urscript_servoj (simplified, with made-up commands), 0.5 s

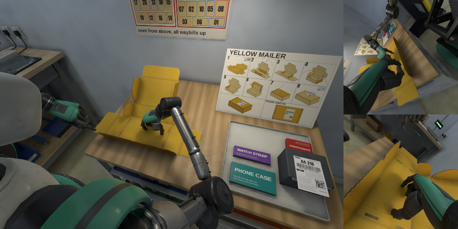R joints 48 28 -41 100 72 -82 -43, 475 -36 796, 0 0 -100, 2 100 0, 47, tips 15 4 123, 15 89 124, 6 43 74, -10 40 66, -22 39 59. L joints -1 49 23 140 87 -89 -54, 356 233 895, 27 3 -96, -9 100 0, 0, tips 33 -78 95, 29 -110 121, 5 -40 64, -10 -38 59, -22 -37 55. Torso joints 189. Base. Camera 102 -326 1392, 61 30 -73, 35 -93 -9
right: servoj([0.8454, 0.4955, -0.7192, 1.7374, 1.2540, -1.4262, -0.7488])
right: rq_move(130)
right: set_thumb([0.015, 0.004, 0.123])
right: set_index([0.015, 0.089, 0.124])
right: set_middle([0.006, 0.043, 0.074])
right: set_ring([-0.010, 0.040, 0.066])
right: set_little([-0.022, 0.039, 0.059])
left: servoj([-0.0224, 0.8581, 0.3941, 2.4431, 1.5202, -1.5519, -0.9403])
left: rq_move(255)
left: set_thumb([0.033, -0.078, 0.095])
left: set_index([0.029, -0.110, 0.121])
left: set_middle([0.005, -0.040, 0.064])
left: set_ring([-0.010, -0.038, 0.059])
left: set_little([-0.022, -0.037, 0.055])
set_torso([0.189])
set_base([0.000, 0.000, 0.0000])

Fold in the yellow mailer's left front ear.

right: servoj([0.8298, 0.4936, -0.7274, 1.7147, 1.2485, -1.4102, -0.7712])
right: rq_move(131)
right: set_thumb([0.014, 0.007, 0.124])
right: set_index([0.015, 0.094, 0.124])
right: set_little([-0.021, 0.039, 0.059])
left: servoj([-0.2342, 0.7224, 0.3654, 2.4503, 1.3218, -1.4158, -1.1790])
left: set_index([0.029, -0.111, 0.121])
left: set_middle([0.005, -0.040, 0.065])
left: set_ring([-0.010, -0.037, 0.059])
left: set_little([-0.021, -0.037, 0.055])
set_torso([0.188])
set_base([0.000, 0.000, 0.0001])
